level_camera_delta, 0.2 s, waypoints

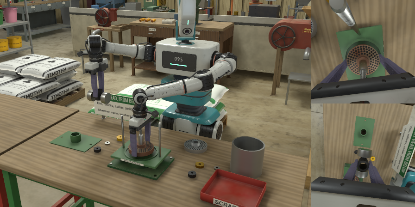R -288 581 1612, 0 100 0, 45 0 89, 40. L -75 793 1438, 0 100 0, -45 0 -90, 120. Base. Camera 879, 0 37 93, 100 1 0

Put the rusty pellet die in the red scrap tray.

R502494501500500500490 L501499501500500500490 B500500500
